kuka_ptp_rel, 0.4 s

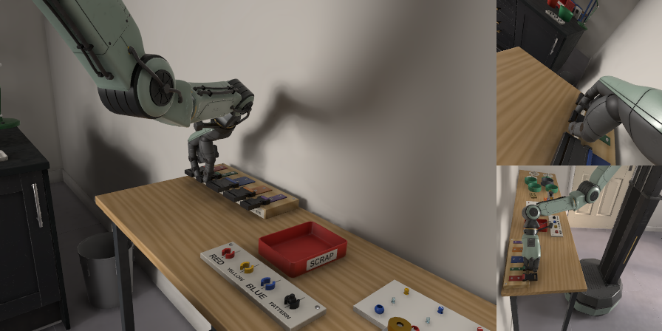R joints -22 32 53 35 -71 -71, 609 345 45, 0 0 -100, 7 100 0, 13, tips 21 34 149, 23 79 150, 8 54 75, -13 51 68. Torso joints 730. Camera 9 -523 437, 63 71 -33, 76 -65 3

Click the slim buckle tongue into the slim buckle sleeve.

PTP_REL {A1 -0.75, A2 -2.18, A3 7.39, A4 -1.10, A5 -3.87, A6 3.73}
GRIP(23.7)
SET_thumb({thumb_x -1.6, thumb_y -8.1, thumb_z 0.2})
SET_index({index_x -2.3, index_y 7.5, index_z 0.4})
SET_middle({middle_x 0.0, middle_y -0.6, middle_z 10.1})
SET_ring({ring_x 0.0, ring_y -1.0, ring_z 5.9})
